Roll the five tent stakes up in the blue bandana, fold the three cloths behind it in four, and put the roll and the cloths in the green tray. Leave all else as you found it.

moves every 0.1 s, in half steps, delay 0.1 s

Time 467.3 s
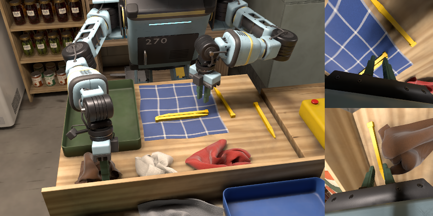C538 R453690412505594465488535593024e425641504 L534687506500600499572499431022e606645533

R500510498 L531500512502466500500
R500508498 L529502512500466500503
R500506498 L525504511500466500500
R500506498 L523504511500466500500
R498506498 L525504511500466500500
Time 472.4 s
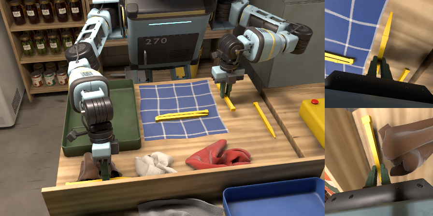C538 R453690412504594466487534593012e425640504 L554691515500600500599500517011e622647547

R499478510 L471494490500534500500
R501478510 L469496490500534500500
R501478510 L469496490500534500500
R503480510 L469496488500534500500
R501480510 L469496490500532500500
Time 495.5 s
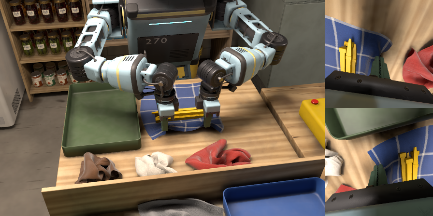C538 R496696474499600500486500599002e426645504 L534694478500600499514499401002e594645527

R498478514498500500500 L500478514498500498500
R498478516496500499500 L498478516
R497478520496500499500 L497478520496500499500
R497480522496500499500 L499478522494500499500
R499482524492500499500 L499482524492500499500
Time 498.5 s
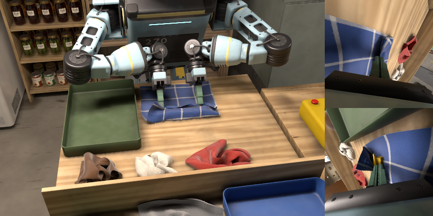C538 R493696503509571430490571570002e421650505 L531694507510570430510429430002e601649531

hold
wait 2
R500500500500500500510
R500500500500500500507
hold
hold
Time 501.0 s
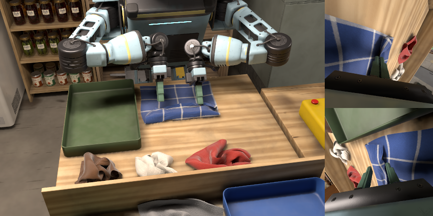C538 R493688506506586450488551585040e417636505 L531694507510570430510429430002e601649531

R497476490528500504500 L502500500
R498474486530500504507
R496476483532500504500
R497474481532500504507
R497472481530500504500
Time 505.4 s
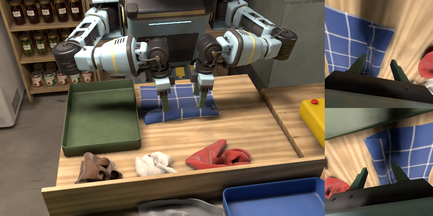C538 R497686497510599501486501599066e415640506 L528684500489599498514500401068e603643531

R500500500
R500502500500500500506 L500502500500500498504
R502516500 L498516502
R502532502500500500504 L495532503500500500504
R502538502 L495538503
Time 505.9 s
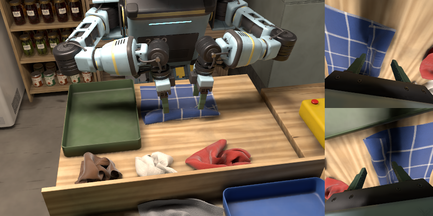C538 R497689497510599501486500599076e416642506 L527687500490599499513500401076e603645531

R502536502 L496536501e502512502
R500530502 L498532502
R500526502e500506500 L500524500
R500522498 L500522500
R500518498 L500520502
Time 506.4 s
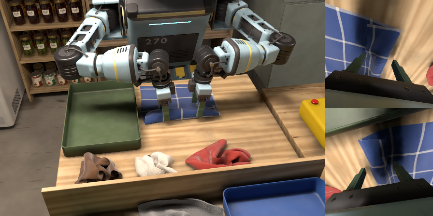C538 R497697497510599501486500599076e415646506 L527695500490599499513500401076e603649532

R500518500 L500518500
R500518500 L500518500
R500512500
hold
L500500500
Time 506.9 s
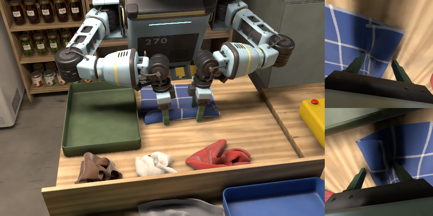C538 R497701497510599501486500599076e415647506 L527699500490599498513500401076e603651532

hold
R500500500500500500493 L500500500500500500492
hold
R500500498500500500493 L500500498500500500493
hold
R500498498500500500493 L501500496500500500493
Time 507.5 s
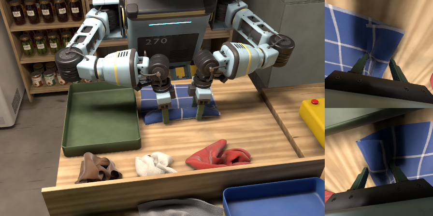C538 R497701497510599501486500599062e415647506 L527699500490599498513500401062e603651532

R500498498
R501500496 L500500498
hold
hold
R500500500500500500493 L500500500500500500493
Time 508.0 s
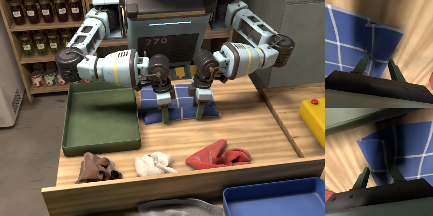C538 R497701496510599501486500599055e415647506 L527699500490599498513500401055e603651532

hold
L500500498
hold
hold
hold
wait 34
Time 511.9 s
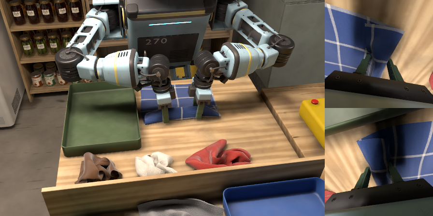C538 R497701496510599501486500599048e415647506 L527699499490599498513500401048e603651532

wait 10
R500500500500500500490 L500500500500500500490
R500500500500500500490
R500500498500500500494
L500500500500500500495
hold
R500500500
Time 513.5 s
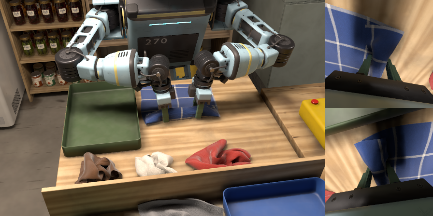C538 R497701496510599501486500599039e416647506 L527699499490599498514500401039e603651532

R500500500500500500490 L500500500500500500490
R500500500500500500490
R500500500500500500490
hold
hold
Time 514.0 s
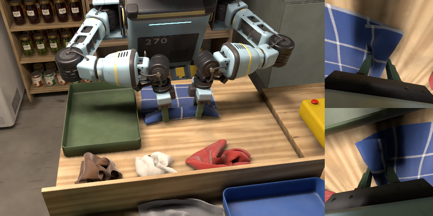C538 R497701496510599501486500599038e416647506 L527699499490599499514500401039e602651532

hold
hold
hold
hold
hold
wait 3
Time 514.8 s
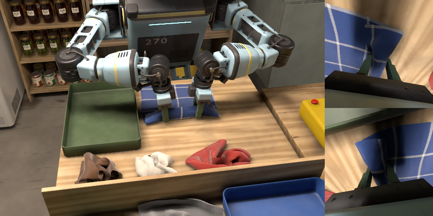C538 R497701496510599502486500599037e416647506 L527699499490599499514500401039e602651532

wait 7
R501494496486500498500 L500496498488500498500
R501488494474500496500 L501490496474500496500
R501484494468502496500 L501486496470500496500
R501486494468502496500 L501486496470500496500
R501486494470500496500 L501486496470500496500
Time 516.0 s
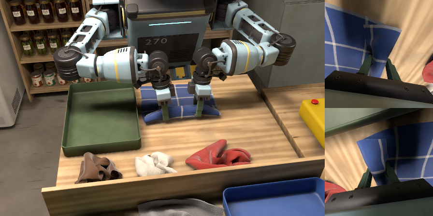C538 R497698495512598484487518598037e413646506 L527697498492598481514482403039e605649533

R501486494470500496500 L499486496470500496500
R501484494468500496500 L499486496470500496500e506488501
R501486494470502496500 L501486496470502496500
R503486494470502496500 L501486496470502496500
R501488494470500496500 L501488496472500496500
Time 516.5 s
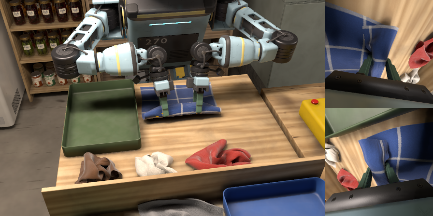C538 R497695494516591461487541590037e413644507 L527693497496590457513458410038e606647533

R501492494470500496500 L501492496472500496500
R501496494471502494500e504500499 L499494496470500496500
R501498496471502494500 L499496496470502496500
R501496496468500496500 L501496496470502496500
R503498496468500496500 L501498496470500498500
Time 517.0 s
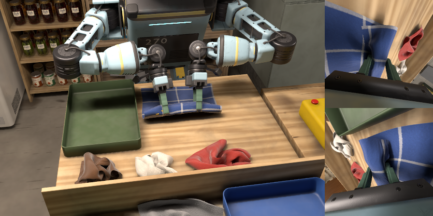C538 R497693493519574435490567574037e414646506 L527691496499573432510433427038e604649533

R503498496470500496500 L501498496470500498500
R501498496470500496500 L501498496470500496500
R501498496473500494500 L499498496472500496500e488510496
R500498498482500496500 L498498498482500498500
L500498500
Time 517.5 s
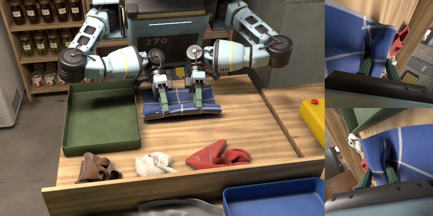C538 R498693492521555419492583555037e416649506 L527691495502555416507417445038e603652532

hold
hold
hold
hold
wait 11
R500500500498500500510
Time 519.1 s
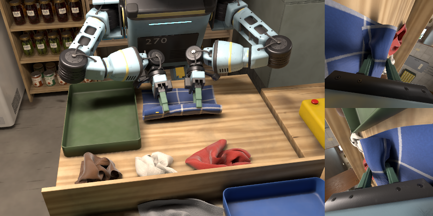C538 R498693492522553418492585553037e416649506 L528691495502553415507415448038e602652532

hold
R500500502500502500505
R499498504
R499494506504500501500
R498490512510500499500
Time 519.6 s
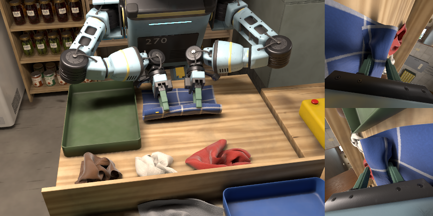C538 R498692492521554418492584553052e417649506 L527691495502553415507415448038e602652532

R498486516520500503506
R498484518530500504500
R498482516534500505500
R498482514536500505500e488468498
R499484508536500505500
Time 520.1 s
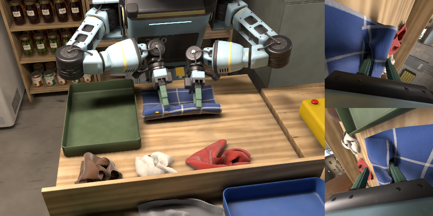C538 R497688497519574435490567573058e414644506 L527691495502553415507415448038e602652532

R500488502536500505500
R500492500536500505500
R501494496538500505500
R499496494538500505500
R501498494536500505500
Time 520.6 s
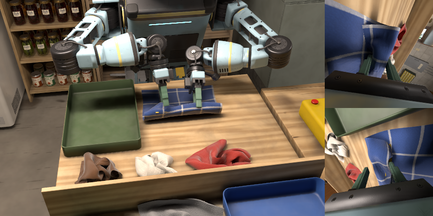C538 R497685496515592464487538592058e413640506 L527691495502553415507415448038e602652532

R501498492536500505500
R501498492536500505500
R501500492536500505500
R501500494536500505500e515498496
R501500494536500505500
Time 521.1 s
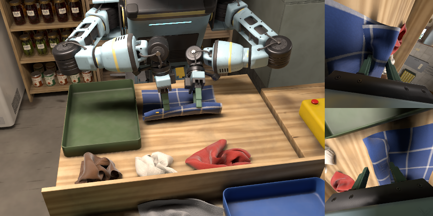C538 R498685494511599496486505599058e416640505 L527691495502553415507415448038e602652532

R501502492536500505500
R503506494536500505500
R501508494536500505500
R501512496536500505500
R500512498534500505500
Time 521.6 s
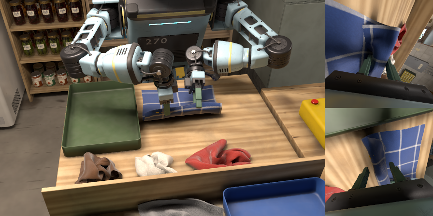C538 R498686492506595530487471595058e424643504 L527691495502553415507415448038e602652532

R500512500534500505500e531508496
R500512502536500505500e533500496
R500508500528500504500e527494498
R500504500514500502500
hold
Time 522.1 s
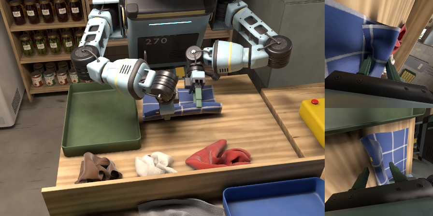C538 R498689492503584554488447584058e431644503 L527691495502553415507415448038e602652532

hold
hold
hold
R500500502488500498507
R499500504478500497513
R497498506474500496500
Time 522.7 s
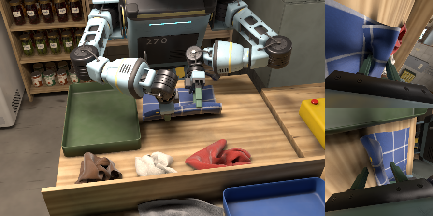C538 R498689493504588547488454588071e428643503 L528691495502553415507415448038e602652532

R497498506474500496507
R499498506474500496500
R499502506472500496500
R499508506470500496500
R499512504468500496500
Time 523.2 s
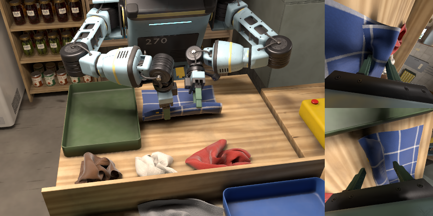C538 R497689494507597525487476596078e422641504 L528691495502553415507415448038e602652532

R500516502466500495500e477492505
R500518502468500496503e477492505
R500520502480500497500
R499522504
R500526502
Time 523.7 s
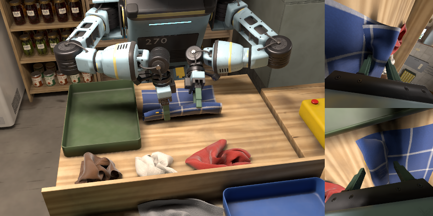C538 R497694495510599501486500599081e416641505 L527691495502553415507415448038e602652532

R500526500500500500500
R500526500
R500524500
R500516500
hold
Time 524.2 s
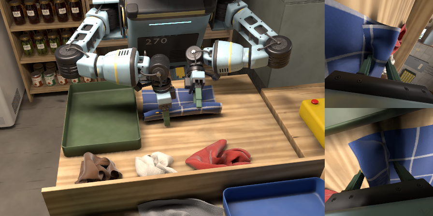C538 R497700495510599501486500599081e416644506 L527691495502553415507415448038e602652532

hold
hold
R500500498500500500490 L500502500
R501500496500500500481 L500504502498500502500
L500504502496500501500
R500500498500500500486 L500504502496500499500
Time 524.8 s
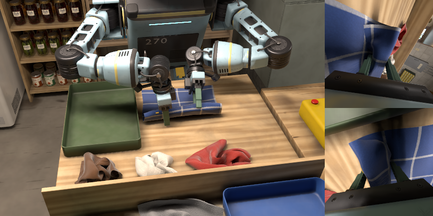C538 R497701495510599501486500599062e416644506 L527692495501551414507414449038e602653532

R500500498 L498504502496500499500
R500500498500500500492 L498504502
R500500498 L500504502
R501498496
hold
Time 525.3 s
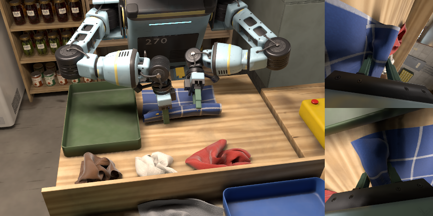C538 R497701494510599501486500599044e416644506 L527692495502550413507413451038e602654532

hold
R500500500
hold
R500500500500500500490 L500500500
R500500500500500500490
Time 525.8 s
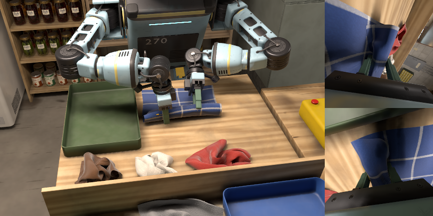C538 R497700494510599501486500599037e416644506 L527693495502550413507413451039e602654532

hold
R500500500500500500490
hold
hold
R500500498498500500490
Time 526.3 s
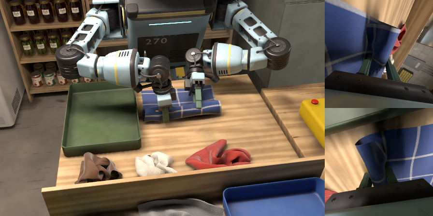C538 R497700494510599502486500599032e416644506 L527693495502549413508413451038e602654532

R500500498498500500490
R501502496498500500490
R501502496498500500490
R501502496498500500490
hold
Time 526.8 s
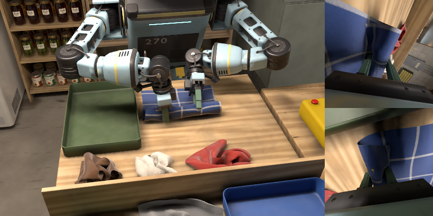C538 R497700494510600502487499599030e416644506 L528693495502549413507413451039e602654532

hold
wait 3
L497498504502502500510
L497494506500502500515
R500502498498500500490 L499490508
R500500500500498500490 L499490510502500500500
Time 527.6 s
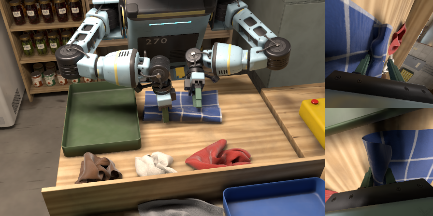C538 R497701494510600501487500599027e416644506 L527692496501549413507413451054e602654532

R500500500500498500490 L498486516508500501500
L497484520514500500522e499482496
L499482522522500501500e503478496
L497484520532500504500e506480501
L498484514536500505500e512478502
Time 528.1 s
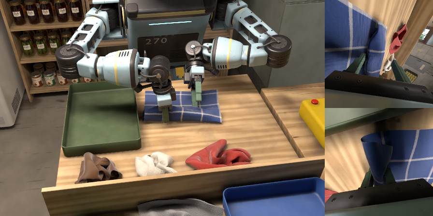C538 R497700494510599501487500599026e416644506 L527688500501558418508418443076e602651532

L499484508536500505500
L499486504538500505500
L500488498538500505500
L503492494538500505500
L503496492536500505500
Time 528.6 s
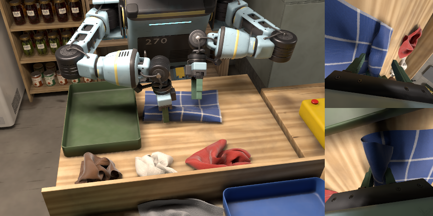C538 R498700494510599501486500599026e416644506 L526684502497582443511443418076e605646532

L501498490536500505500
L501502490536500503500
L499504492536500505500
L501504492536500505500
L501504492530500504500
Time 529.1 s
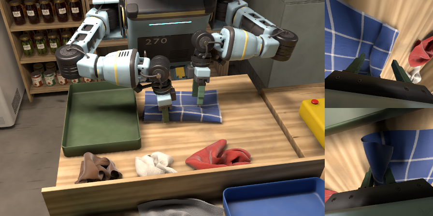C538 R497700494510599501486500599026e416644506 L527684500493597477514478403076e604645532

L501506494524500503500
L501506494520500503500
L501504494518500502500
L501502496512500502500
hold
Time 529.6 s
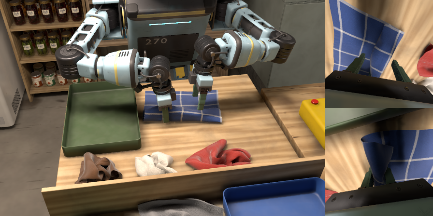C538 R497700494510599501486500599026e416644506 L527685498490599498514499401076e601647531

hold
hold
hold
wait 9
L501508496500500500506
L501516492500500500512e500500500
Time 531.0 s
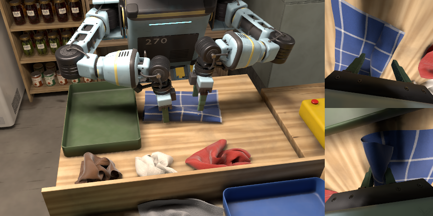C538 R497700494510599501486500599026e416644506 L527685498490599498514500401076e601647531

L501518490
L501516492
L501520496
L501522496
L500522498
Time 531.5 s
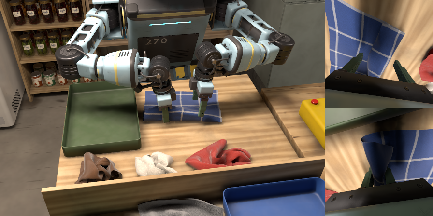C538 R497700494510599501486500599026e416644506 L527690496490599498514500401088e601649531

L498524500
L500524500
L500522500
L500522500
L500522500
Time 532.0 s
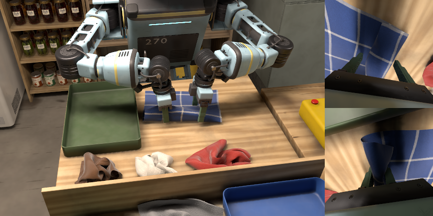C538 R497700494510599501486500599026e416644506 L527696496490599498514500401088e601652531

L500514500
hold
hold
hold
L500500500500500500491
hold
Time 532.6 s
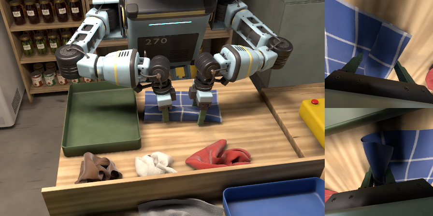C538 R497700494510599501486500599026e416644506 L527699496490599498514500401086e601653532

hold
hold
L500500500500500500490
hold
L500500502500500500491
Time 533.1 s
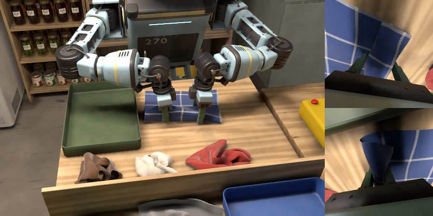C538 R497700494510599501486500599026e416644506 L527699496490599498514500401069e601653532

hold
hold
L500500502500500500497
hold
hold
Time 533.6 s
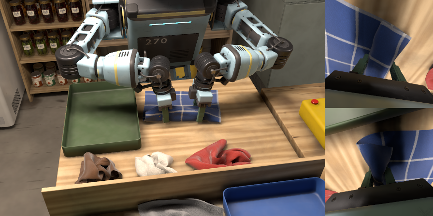C538 R497701494510599502486500599026e416644506 L527699496490599498514499401057e601653532

L500500500500500500493
hold
L500500502502500500497
L500500502502500500493
hold
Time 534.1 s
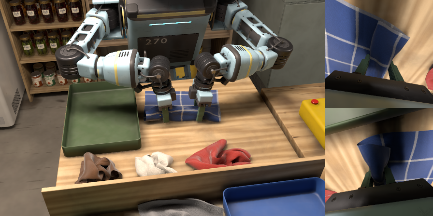C538 R497701494510599502485499599026e416645506 L527699496490599498514500401045e601653532

R501500496498502500504 L500502502500500500496
hold
R501500494
R501500496500502500504 L500500502500500500497
hold
